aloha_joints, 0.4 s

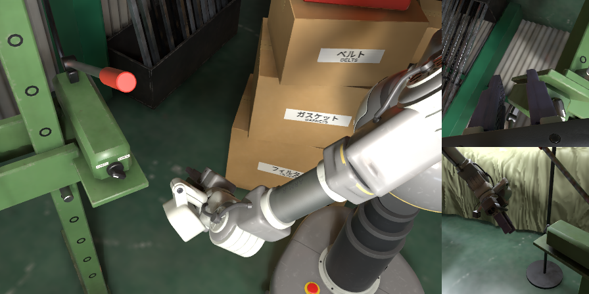R joints -92 74 -32 89 -32 46 94, 369 385 884, 71 -44 -55, 8 82 -56, 28. Torso joints 216. Camera 81 814 1606, 30 -57 -76, -84 -54 7
[-1.607, 1.298, -0.558, 1.557, -0.556, 0.796, 1.640, 0.30, 0.216]

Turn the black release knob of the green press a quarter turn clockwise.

[-1.548, 1.637, -0.646, 0.973, -0.617, 1.216, 1.542, 0.30, 0.216]
